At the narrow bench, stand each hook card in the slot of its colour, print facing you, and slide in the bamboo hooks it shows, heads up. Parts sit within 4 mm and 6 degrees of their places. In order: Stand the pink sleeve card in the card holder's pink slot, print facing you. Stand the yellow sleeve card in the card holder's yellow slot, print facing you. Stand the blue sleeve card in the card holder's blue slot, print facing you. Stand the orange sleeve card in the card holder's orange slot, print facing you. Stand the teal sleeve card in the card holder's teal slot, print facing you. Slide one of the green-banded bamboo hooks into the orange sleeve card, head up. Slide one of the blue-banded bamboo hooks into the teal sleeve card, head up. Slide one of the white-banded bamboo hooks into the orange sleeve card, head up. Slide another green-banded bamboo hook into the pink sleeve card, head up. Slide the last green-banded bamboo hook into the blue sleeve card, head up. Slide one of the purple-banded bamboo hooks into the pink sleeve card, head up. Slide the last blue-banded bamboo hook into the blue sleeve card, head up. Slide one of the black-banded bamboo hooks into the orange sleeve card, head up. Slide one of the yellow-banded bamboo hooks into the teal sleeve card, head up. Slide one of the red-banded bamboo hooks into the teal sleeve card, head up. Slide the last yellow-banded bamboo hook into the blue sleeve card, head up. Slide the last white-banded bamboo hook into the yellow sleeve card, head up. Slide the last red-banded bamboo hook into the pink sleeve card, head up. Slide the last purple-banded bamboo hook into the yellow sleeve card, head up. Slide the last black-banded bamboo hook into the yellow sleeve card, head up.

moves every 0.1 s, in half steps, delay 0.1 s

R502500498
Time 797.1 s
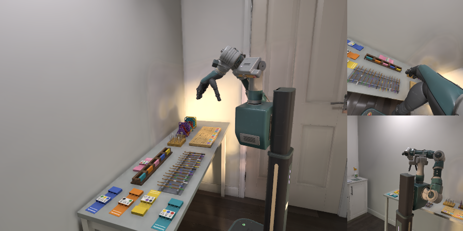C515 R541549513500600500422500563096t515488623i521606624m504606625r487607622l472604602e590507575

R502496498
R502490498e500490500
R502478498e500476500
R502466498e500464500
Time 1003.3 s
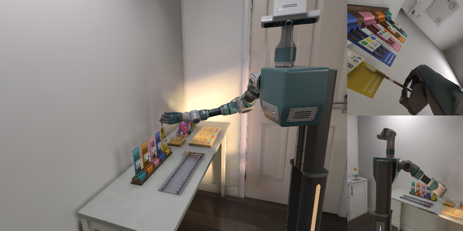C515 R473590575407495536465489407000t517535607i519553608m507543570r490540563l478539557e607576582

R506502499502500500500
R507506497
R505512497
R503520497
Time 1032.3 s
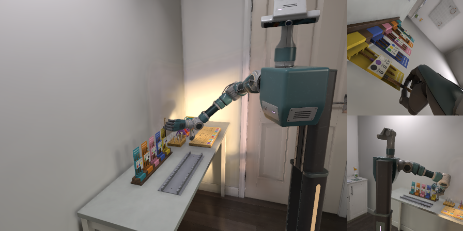C515 R477605583407493535465492406000t517534607i519554608m507543569r490541562l479540556e595556590

R503526497498500500500
R500528500498500498500
R500524500498500498500
R500512500
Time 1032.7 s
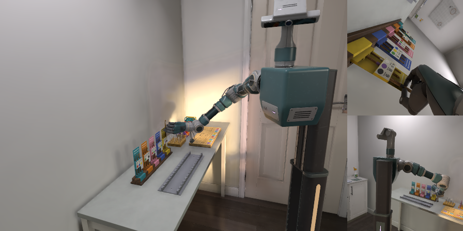C515 R477611583407494535465491407000t517534607i519554608m507543569r490541562l479540556e594560589

hold
hold
R502498498500500498500
hold
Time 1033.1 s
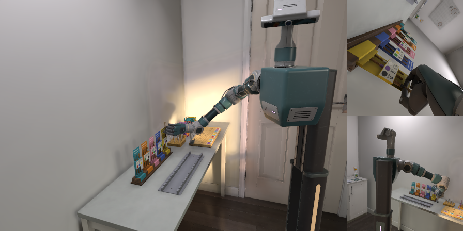C515 R477612583407494535465491407000t517534607i519554608m507543569r490541562l479540556e594561588

hold
hold
R503496497t500502499i500499499
R505496495t500501500
R511498494t500499500i500501500
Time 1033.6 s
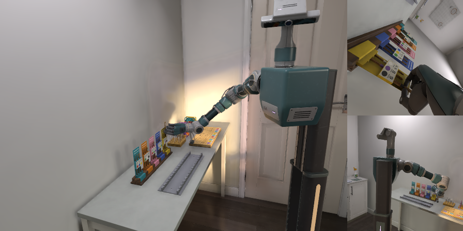C515 R477611583407495535465492407000t517534607i519554608m507543569r490541562l479540556e594560589

R518498492t500498500i500501500
R532494485t500498500i500502500
R546490479t500497500i500503500
R557484474t500494500i499509500m500500502r500500501l500500501
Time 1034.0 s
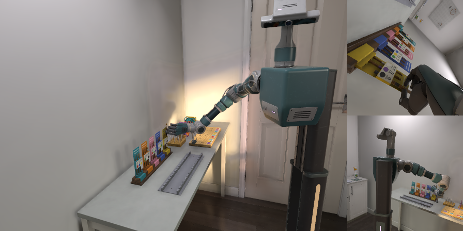C515 R484611581407495535465492407004t517531607i519557608m507543569r490541562l479540556e597557590

R561480473t499490500i498513500r500500502l500500502
R557480476t499487500i498516499m500500504r500499503l500499502
R548482480t497485506i497517502r500500502l500499502
R532488487500500502500t498485512i498514508m500500503r500500502
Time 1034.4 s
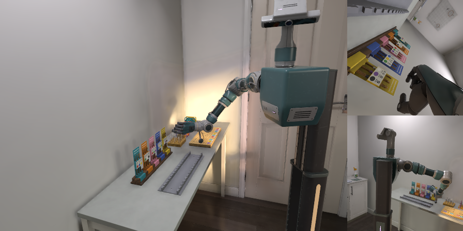C515 R495607576407495535465492407030t515515611i516577609m507543573r490541565l478539558e599546593

R518490492t499492507i499509508l501500501
Rt499497502i500504505
R503496497t499500499
Rt500500499l500500501
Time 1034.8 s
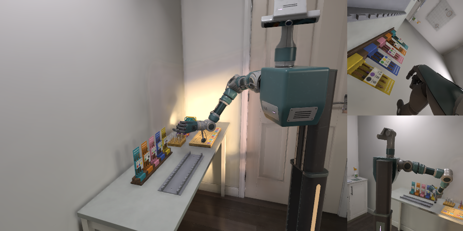C515 R496606576407494535465491407039t514510616i515584616m507543574r490541566l479539559e599544593

hold
hold
hold
hold
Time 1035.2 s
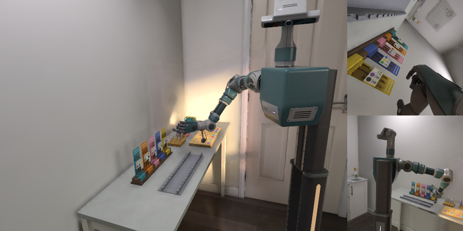C515 R496606576407494535465491407039t515510615i515584616m507543574r490541566l479539560e599544593

hold
hold
hold
hold
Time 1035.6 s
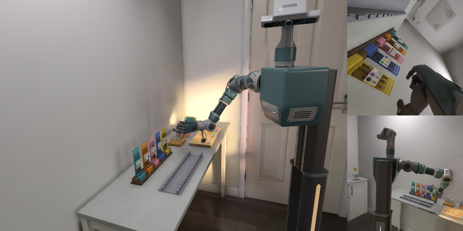C515 R496606576407494535465491407039t515510615i515584616m507543574r490541566l479539560e599544593

done
